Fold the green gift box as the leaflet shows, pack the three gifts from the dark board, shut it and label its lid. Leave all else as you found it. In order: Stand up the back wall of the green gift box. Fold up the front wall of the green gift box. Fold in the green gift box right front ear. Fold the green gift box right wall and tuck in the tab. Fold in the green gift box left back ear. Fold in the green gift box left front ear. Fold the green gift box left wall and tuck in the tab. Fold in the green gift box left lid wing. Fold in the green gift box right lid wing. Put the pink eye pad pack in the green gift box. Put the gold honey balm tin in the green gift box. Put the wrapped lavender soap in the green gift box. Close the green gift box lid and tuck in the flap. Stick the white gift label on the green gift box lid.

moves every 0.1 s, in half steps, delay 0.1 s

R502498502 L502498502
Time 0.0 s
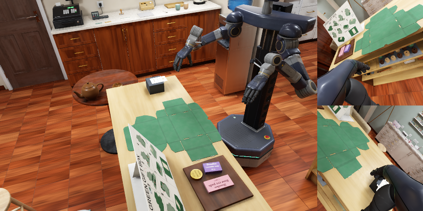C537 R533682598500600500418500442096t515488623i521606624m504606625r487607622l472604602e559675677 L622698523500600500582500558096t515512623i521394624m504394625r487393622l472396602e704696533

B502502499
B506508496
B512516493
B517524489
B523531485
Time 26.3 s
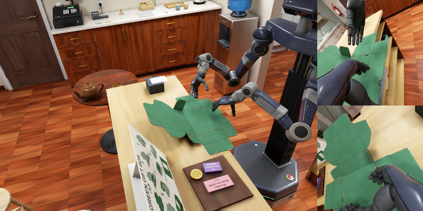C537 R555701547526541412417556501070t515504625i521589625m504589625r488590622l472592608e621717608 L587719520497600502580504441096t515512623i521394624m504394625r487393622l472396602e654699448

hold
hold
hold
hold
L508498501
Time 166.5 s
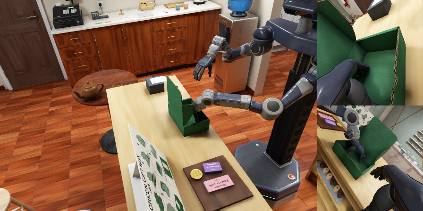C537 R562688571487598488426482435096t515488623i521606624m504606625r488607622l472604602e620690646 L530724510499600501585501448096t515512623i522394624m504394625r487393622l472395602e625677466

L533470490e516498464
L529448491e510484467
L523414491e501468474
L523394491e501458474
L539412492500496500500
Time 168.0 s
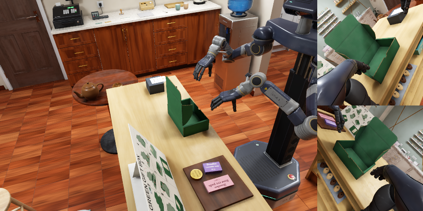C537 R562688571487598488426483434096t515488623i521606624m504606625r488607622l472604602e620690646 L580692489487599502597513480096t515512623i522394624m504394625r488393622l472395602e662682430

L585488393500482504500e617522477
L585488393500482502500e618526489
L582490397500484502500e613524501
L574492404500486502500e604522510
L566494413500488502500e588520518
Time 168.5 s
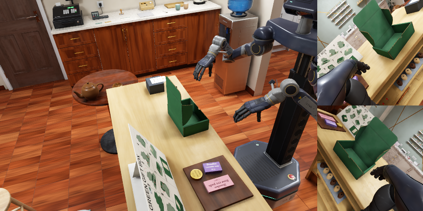C537 R562688571487598488427483434096t515488623i521606624m504606625r488607622l472604602e620690646 L601689460483599500599517496096t515512623i522394624m504394625r488393622l472395602e694688428

L557494428500490502500e568516520
L545496445500492500500e549510516
L524498469
L507500489
hold
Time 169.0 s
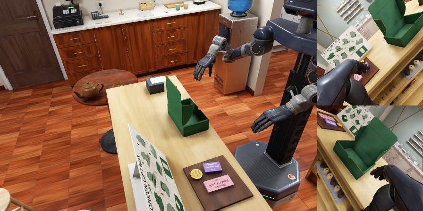C537 R562687571487598488427483434096t515488623i521606624m504606625r488607622l472604602e620690646 L612688445482598500598518503096t515512623i522394624m504394625r488393622l472395602e705691431

hold
hold
hold
L504498502
R504498502 L504496504
hold
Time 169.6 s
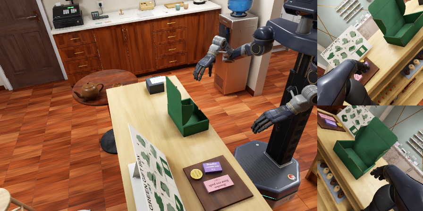C537 R562688571487598488427483434096t515488623i521606624m504606625r488607622l472604602e620690646 L612688445483598499598517503096t515512623i522394624m504394625r488393622l472395602e705691431

hold
hold
R502496500 L502498500
R502490500e498490500 L502490500e500492500
R502480500e498480498 L502480500e500480502
R502468502e500470498 L502470502e502470502
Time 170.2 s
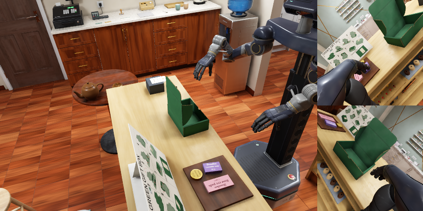C537 R562685571487598488426483434096t515488623i521606624m504606625r488607622l472604602e620688646 L612685445483598499598517503096t515512623i522394624m504394625r488393622l472395602e705689431

R502458502e498460500 L504460502e500462500
R502450500e494452501 L502450500e496454496
R502446500e492450501 L502446500e495450493
R502452500e496454500 L502452500e498454498
R502456500e498456500 L502456500e500456500
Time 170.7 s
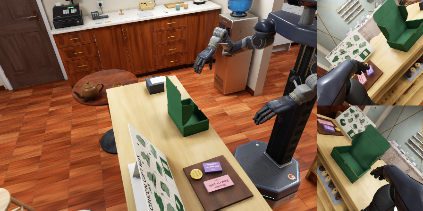C537 R562672571487598488426483434096t515488623i521606624m504606625r488607622l472604602e619675646 L612672445483599499598517503096t515512623i522394624m504394625r488393622l472395602e704676430

R502458500e498458500 L502456500e500458500
R502460502e500460498 L502460502e500460500
R502460502e500460498 L502460502e500460500
R502458500e498458500 L502456500e500458500
R502456500e498456500 L502456500e498458500
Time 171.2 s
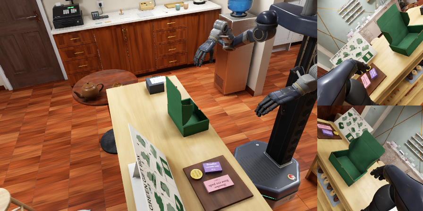C537 R562661571487598488426483434096t515488623i521606624m504606625r488607622l472604602e619664646 L612661445483598499598517503096t515512623i522394624m504394625r488393622l472395602e705665430

R502456500e498458500 L502456500e500458500
R502456500e498458500 L502458502e500458500
R502458500e498460500 L502458500e500460500
R504460502e500460500 L504460500e500462500
R504462502e500462500 L504462502e500462500
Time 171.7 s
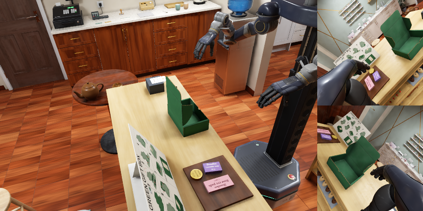C537 R562649571487598488427483434096t515488623i521606624m504606625r488607622l472604602e619652646 L612650445483598499598517503096t515512623i522394624m504394625r488393622l472395602e704653430

R502464500e500464498 L502464502e500464502
R502460500e498460498 L502458500e498460500
R502458500e498458500 L502458500e500458500
R502462502e500462498 L502462500e502462502
R502470502e506468497 L502470500e503468506
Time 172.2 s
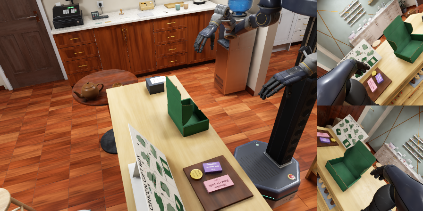C537 R562639571487598489427483434096t515488623i521606624m504606625r488607622l472604602e619642646 L612639445483598499598517503096t515512623i522394624m504394625r488393622l472395602e705643431

R502480500e506476499 L502480502e503478506
R504490500e502488500 L502490502
Re498498500
hold
hold
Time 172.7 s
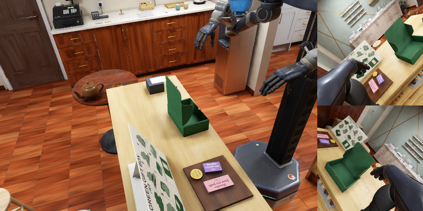C537 R562636571487598488427483434096t515488623i521606624m504606625r488607622l472604602e620639646 L612637446483598499598517503096t515512623i522394624m504394625r488393622l472395602e705640431

hold
hold
B503504492
B507512477
R500498498 B513521461
B518528448
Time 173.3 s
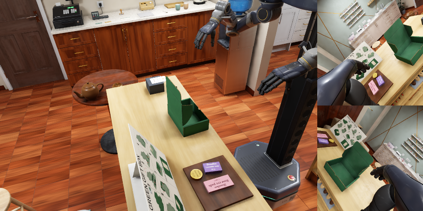C537 R563636574486598489424482438096t515488623i521606624m504606625r488607622l472604602e625639645 L607636447483598500598517499096t515512623i522394624m504394625r488393622l472395602e696640425

B522533438
B524536433
B524535434
B521532440
B517526450
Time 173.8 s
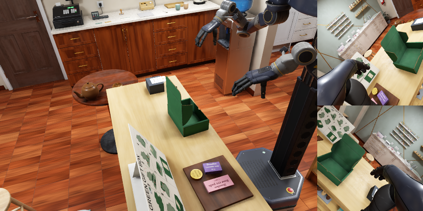C537 R566636580484598493411483458096t515488623i521606624m504606625r488607622l472604602e644639636 L579637446483599505595517476096t515512623i522394624m504394625r488393622l472395602e661640405

B513519463
B507510479
hold
hold
hold
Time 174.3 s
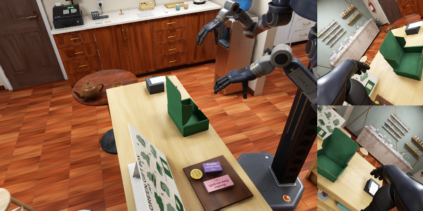C537 R568636584484598494408483466096t515488623i521606624m504606625r488607622l472604602e649639633 L568637449484599506593517467096t515512623i522394624m504394625r488393622l472395602e649640402

hold
hold
hold
hold
hold
